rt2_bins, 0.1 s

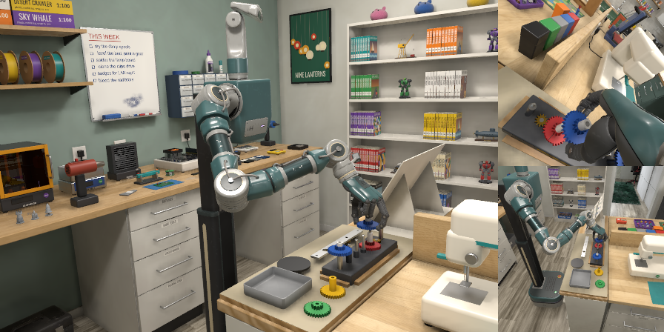R 558 -71 127, -1 0 -100, 100 -9 -1, 57, tips 16 10 125, 24 82 125, 7 82 125, -10 43 56, -22 42 51. Base. Camera 991 -1192 550, -60 78 -20, 80 60 -5

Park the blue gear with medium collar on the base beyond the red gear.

0 129 142 129 128 128 128 144 128 128 128 128 128 128 128 128 128 128 128 128 128 128 128 128 128 128
